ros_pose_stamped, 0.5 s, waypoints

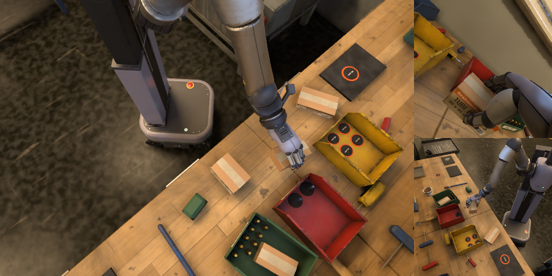R 436 -455 113, 25 -16 -95, 52 -81 28, 57, tips 13 7 105, 17 79 107, 3 75 105, -11 75 102. Camera 224 -648 772, -2 32 -95, 100 6 0
pose: {position: {x: 0.4360, y: -0.4555, z: 0.1132}, orientation: {x: 0.946, y: 0.288, z: 0.096, w: 0.116}}
gripper: {position: 0.0573}
thumb: {thumb_x: 0.0129, thumb_y: 0.0069, thumb_z: 0.1049}
index: {index_x: 0.0174, index_y: 0.0785, index_z: 0.1067}
middle: {middle_x: 0.0032, middle_y: 0.0750, middle_z: 0.1054}
ring: {ring_x: -0.0106, ring_y: 0.0754, ring_z: 0.1020}

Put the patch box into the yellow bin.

pose: {position: {x: 0.5690, y: -0.4367, z: 0.1385}, orientation: {x: 0.929, y: 0.341, z: 0.100, w: 0.108}}
gripper: {position: 0.0426}
thumb: {thumb_x: 0.0139, thumb_y: 0.0362, thumb_z: 0.0995}
index: {index_x: 0.0173, index_y: 0.0695, index_z: 0.1077}
middle: {middle_x: 0.0039, middle_y: 0.0645, middle_z: 0.1042}
ring: {ring_x: -0.0108, ring_y: 0.0724, ring_z: 0.1022}
